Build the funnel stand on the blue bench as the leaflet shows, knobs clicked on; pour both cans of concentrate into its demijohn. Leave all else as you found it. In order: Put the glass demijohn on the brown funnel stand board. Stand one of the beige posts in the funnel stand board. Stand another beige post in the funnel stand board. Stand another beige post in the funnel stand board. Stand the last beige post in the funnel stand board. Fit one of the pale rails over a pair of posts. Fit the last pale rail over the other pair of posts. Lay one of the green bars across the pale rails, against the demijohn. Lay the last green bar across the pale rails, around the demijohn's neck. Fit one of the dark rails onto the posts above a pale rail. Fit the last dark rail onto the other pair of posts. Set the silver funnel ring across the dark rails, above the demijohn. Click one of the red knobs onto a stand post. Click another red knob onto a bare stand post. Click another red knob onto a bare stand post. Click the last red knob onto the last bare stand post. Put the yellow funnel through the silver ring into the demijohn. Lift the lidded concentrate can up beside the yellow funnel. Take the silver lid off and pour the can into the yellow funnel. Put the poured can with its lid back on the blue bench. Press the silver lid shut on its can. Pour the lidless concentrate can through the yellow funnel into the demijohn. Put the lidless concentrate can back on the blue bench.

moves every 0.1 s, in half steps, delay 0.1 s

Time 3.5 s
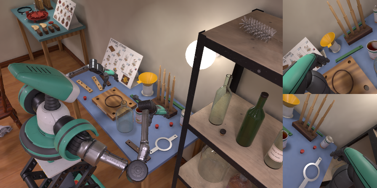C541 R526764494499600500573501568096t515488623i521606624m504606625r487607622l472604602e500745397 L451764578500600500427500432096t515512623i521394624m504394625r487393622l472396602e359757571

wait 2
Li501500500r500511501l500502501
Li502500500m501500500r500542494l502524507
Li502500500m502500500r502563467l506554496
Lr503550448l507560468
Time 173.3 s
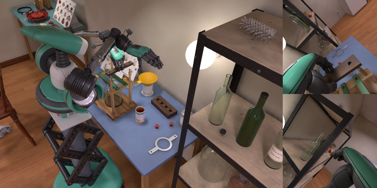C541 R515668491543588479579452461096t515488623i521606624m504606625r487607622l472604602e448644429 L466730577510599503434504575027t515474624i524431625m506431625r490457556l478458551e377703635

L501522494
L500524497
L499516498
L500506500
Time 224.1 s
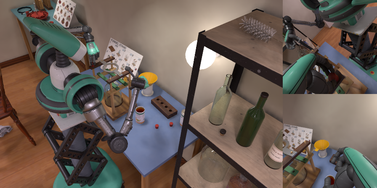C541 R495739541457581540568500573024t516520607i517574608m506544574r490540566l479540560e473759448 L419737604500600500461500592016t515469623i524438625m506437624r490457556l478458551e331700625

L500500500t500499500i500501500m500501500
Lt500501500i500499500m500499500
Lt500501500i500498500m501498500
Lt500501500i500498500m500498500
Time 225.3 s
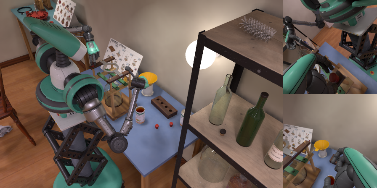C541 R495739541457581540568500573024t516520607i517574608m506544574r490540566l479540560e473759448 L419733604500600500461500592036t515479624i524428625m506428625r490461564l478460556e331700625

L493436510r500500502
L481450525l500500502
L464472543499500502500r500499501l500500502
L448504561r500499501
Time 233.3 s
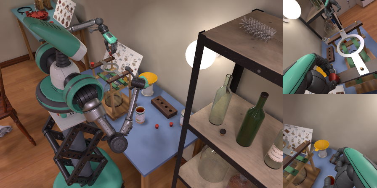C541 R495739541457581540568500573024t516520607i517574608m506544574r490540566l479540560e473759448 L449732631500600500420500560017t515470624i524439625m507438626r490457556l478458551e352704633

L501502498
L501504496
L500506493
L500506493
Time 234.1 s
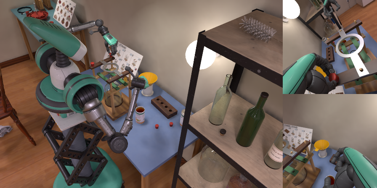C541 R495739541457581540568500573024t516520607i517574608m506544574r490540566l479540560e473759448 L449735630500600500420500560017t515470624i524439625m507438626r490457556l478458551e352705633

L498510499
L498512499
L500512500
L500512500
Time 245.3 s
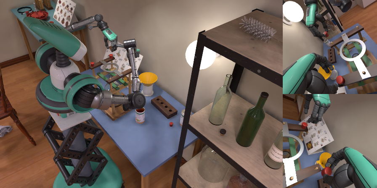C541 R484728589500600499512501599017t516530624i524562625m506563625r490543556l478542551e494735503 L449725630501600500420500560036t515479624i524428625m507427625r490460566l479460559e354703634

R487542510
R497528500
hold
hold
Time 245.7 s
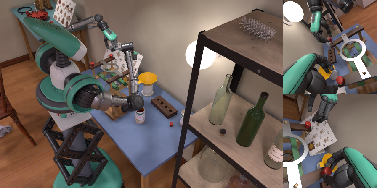C541 R482734590500600500512500599017t516530624i524562625m506563625r490543556l478542551e493738502 L449725630501600500420500560036t515479624i524428625m507427625r490460566l479460559e354703634

hold
R500502503
R502504504
R502508504
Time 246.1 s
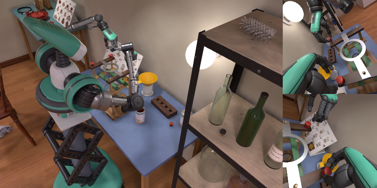C541 R483734591500600500512500599017t516530624i524562625m506563625r490543556l478542551e493739502 L449725630501600500420500560036t515479624i524428625m507427625r490460566l479460559e354703634

R500510503
R500510503
R502510501
R500510500
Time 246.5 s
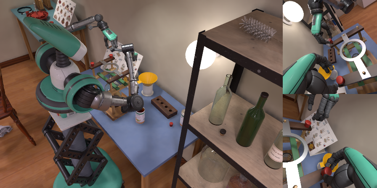C541 R483736591500600500512500599017t516530624i524562625m506563625r490543556l478542551e492739502 L449725630501600500420500560036t515479624i524428625m507427625r490460566l479460559e354703634

R500512500
R500512500
R501512498
R498510499
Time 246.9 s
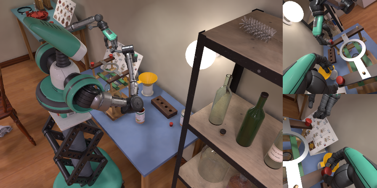C541 R483739591500600500512500599017t516530624i524562625m506563625r490543556l478542551e492741501 L449725630501600500420500560036t515479624i524428625m507427625r490460566l479460559e354703634

R498510499
R500514500
R502520501t502523492m499489495
R502524501
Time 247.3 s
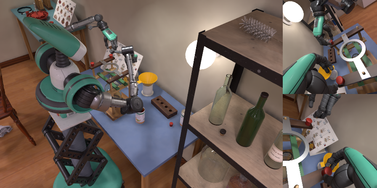C541 R483739591500600501512499599017t515530624i524561625m506562625r490543556l478542551e492741500 L449725630501600500420500560036t515479624i524428625m507427625r490460566l479460559e354703634

R501526498t503524492i498488496
R502500501500500500500t503526490i498487495
R502500501497500500500t503527489i498486495m500488495
hold
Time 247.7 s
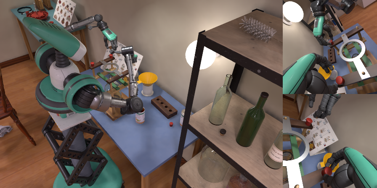C541 R483739591500600501512499599017t515531624i524561625m505563625r490543556l478542551e492741500 L449725630501600500420500560036t515479624i524428625m507427625r490460566l479460559e354703634

Rt503527490
hold
hold
hold
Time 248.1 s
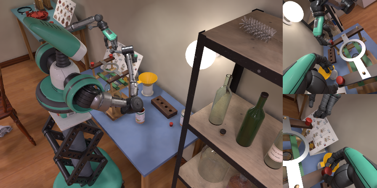C541 R483739591500600501512499599016t515531624i524561625m506563625r490543556l478542551e492741500 L449725630501600500420500560036t515479624i524428625m507427625r490460566l479460559e354703634

Rt502524491i498487495m500489495
R501502498t501512497i499494498m500494498
Rt500499500i499500500m499500500
Ri500501500m500501500
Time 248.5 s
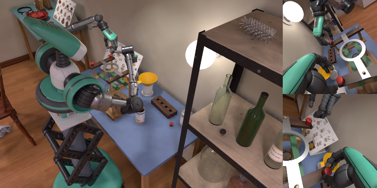C541 R483739591500600500512500599018t515529624i524562625m505563625r490543556l478542551e492741500 L449725630501600500420500560036t515479624i524428625m507427625r490460566l479460559e354703634

Rt500499500i500502500m500502500
Rt500499500i500502500m500502500
R500500500t500497500i500503500m500503500
Rt500492500i500509500m500509500r500499502l500499501
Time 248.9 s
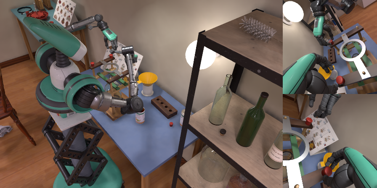C541 R483739591500600500512500599025t515526624i524566625m505567625r490543556l478542551e492741500 L449725630501600500420500560036t515479624i524428625m507427625r490460566l479460559e354703634

Rt500493500m501507500r500498506l501498505
Rt500496500m501504500r500499504l500499504
Ri499501500r500497504l501498504
Rt500501500r500498504l501498503
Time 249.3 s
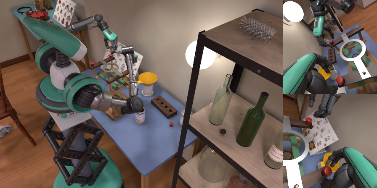C541 R483739591500600500512500599037t515521624i524572625m506572625r490540562l479539556e492741500 L449725630501600500420500560036t515479624i524428625m507427625r490460566l479460559e354703634

Rl501499503
hold
Rr500501502
Rl500500501
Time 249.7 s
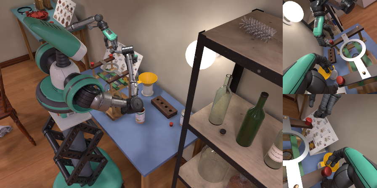C541 R483739591500600500512500599036t515522624i523572625m506572625r490540565l479539558e492741500 L449725630501600500420500560036t515479624i524428625m507427625r490460566l479460559e354703634

hold
hold
R498476499
R500452497
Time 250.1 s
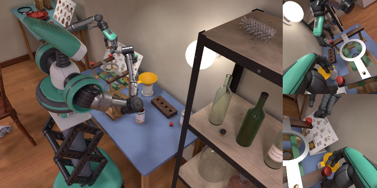C541 R483736591500600501512500599036t515522624i523572625m506572625r490540566l479539559e492740501 L449725630501600500420500560036t515479624i524428625m507427625r490460566l479460559e354703634

R505432496500502500500e517458521
R514432491499504502500e528446509
R537442475500510500500e531452489
R560464461500516500500
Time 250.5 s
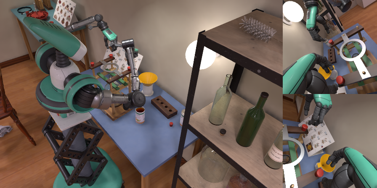C541 R488724588500600500517500599036t515522624i523572625m506572625r490540566l479539559e497731502 L449725630501600500420501560036t515479624i524428625m507427625r490460566l479460559e354703634

R577496448500522500500
R586526443498524499500t500497500i500503500m500503500
R586550443498524499500
R583564448498524499500
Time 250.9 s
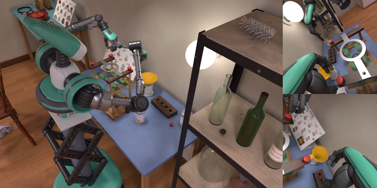C541 R503728578500600500531500595040t515520624i523574625m506575625r490540566l479539559e500734490 L449725630501600500420500560036t515479624i524428625m507427625r490460566l479460559e354703634

R575574451500524500500
R570580455500526500500
R566584457498526499500
R566588457498526499500
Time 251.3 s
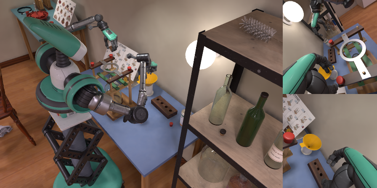C541 R519747568500600499549501587041t515519624i523575625m506575625r490540566l479539559e498740476 L449725630501600500420501560036t515479624i524428625m507427625r490460566l479460559e354703634

R563590457500526500500
R562592459500526500500
R559592462500526497500
R558594464500526497500
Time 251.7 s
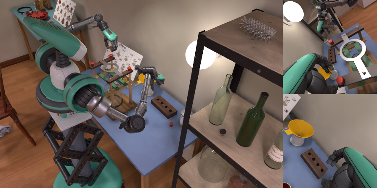C541 R530763560500600499562501578041t515519624i523575625m506575625r490540566l479539559e494746466 L449725630501600500420500560036t515479624i524428625m507427625r490460566l479460559e354703634

R555594464501526498500
R556596462500526500500
R556596462500526500500
R555596464501528498500
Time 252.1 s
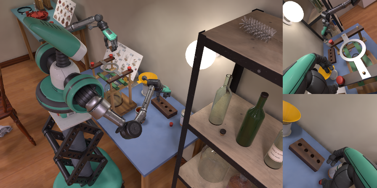C541 R541783553500600499575501566042t515519624i523575625m506575625r490540566l479539559e490750461 L449725630501600500420500560036t515479624i524428625m507427625r490460566l479460559e354703634

R554596466501528498500
R553598467501528498500
R550598468503528500500
R545598471503526500500
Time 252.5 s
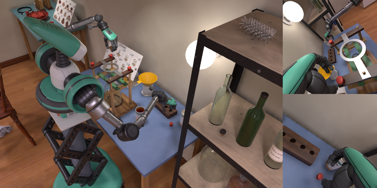C541 R553805545499600500588501548042t515519624i523575625m506575625r490540566l479539559e486754461 L449725630501600500420500560036t515479624i524428625m507427625r490460566l479460559e354703634

R533582480501522498500
R520562487500516500500
R508532496500510500500
R503510500
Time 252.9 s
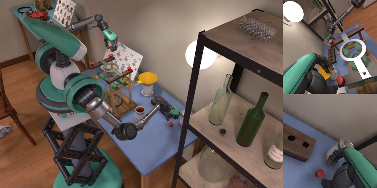C541 R557816543499600500592501539042t515519624i523575625m506575625r490540566l479539559e484756465 L449725630501600500420500560036t515479624i524428625m507427625r490460566l479460559e354703634

hold
hold
R499516502
R499532502
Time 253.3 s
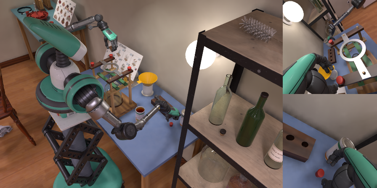C541 R557817543499600500592500539042t515519624i523575625m506575625r490540566l479539559e483757466 L449725630501600500420500560036t515479624i524428625m507427625r490460566l479460559e354703634

R499542502
R502540501t500503500i500497500m500498500
R500536500t500509500i500492500m500492500
R500528500t500512500i500488500m500489500
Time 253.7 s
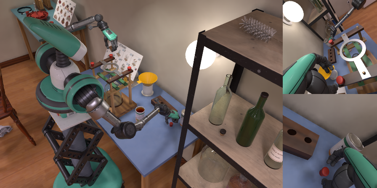C541 R556825543499600500592501539035t515522624i523572625m506573625r490540566l479539559e482758469 L449725630501600500420500560036t515479624i524428625m507427625r490460566l479460559e354703634

R500516500t500511500i500489500m500489500
Rt500503500i500498500m500499500
Rt501513496i499494498m500496498r500500498l500501499
Rt503525490i498488495m499490495r500500497l501500497
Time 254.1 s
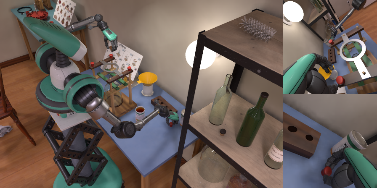C541 R556827543499600500592501539019t515531624i524565625m506565625r490540565l479539558e482758469 L449725630501600500420500560036t515479624i524428625m507427625r490460566l479460559e354703634

R500502500t504530487i498484494m499486494r500500497l501500497
Rr500500497l501501497
Rt503529488i498482494m500485494r500500497l501500497
Rt503528488r500500497l500500498
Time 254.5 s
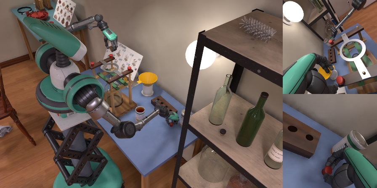C541 R556827543500600500592500539017t515532624i525563625m506564624r490540561l480539554e482758469 L449725630501600500420500560036t515479624i524428625m507427625r490460566l479460559e354703634

Ri497483494r500500497l500500498
hold
hold
R498482499t504527489i497485495m499487495r500501498l500501499e507494488
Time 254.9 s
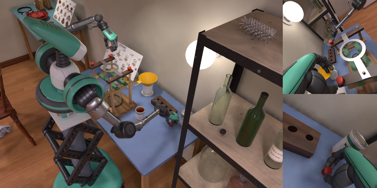C541 R556827543499600500592500539017t515532624i524563625m507564624r491540558l479540553e482758469 L449725630501600500420500560036t515479624i524428625m507427625r490460566l479460559e354703634

R496460499500498500500t504526489
R489432502501488498500l500501499
R478416503500476497500t503525490i497485495r499501499l500501499
R459404504500466497500
